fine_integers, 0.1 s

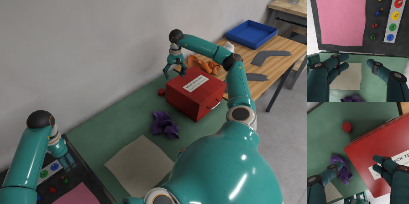R 532 -366 216, -2 0 -100, -44 -90 1, 66, tips 0 -42 146, 12 41 147, -12 41 146. L 449 335 238, -1 0 -100, 100 0 -1, 39, tips 0 29 146, 12 -28 147, -12 -28 147. Base. Camera -81 366 948, 52 -48 -70, -69 -72 -2
53197,-36598,21608,30560,-7018,-226,6584,0,-4220,14571,1152,4070,14671,-1151,4079,14630,44927,33545,23797,-22262,-22153,113,3946,0,2868,14571,1151,-2787,14663,-1152,-2787,14663,0,0,0

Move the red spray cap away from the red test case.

58327,-36582,21008,31216,-3657,-80,6653,0,-4257,14572,1152,4117,14673,-1151,4126,14631,44914,33534,23847,-22267,-22159,120,3982,0,2898,14577,1152,-2822,14670,-1152,-2823,14670,-17,10,1
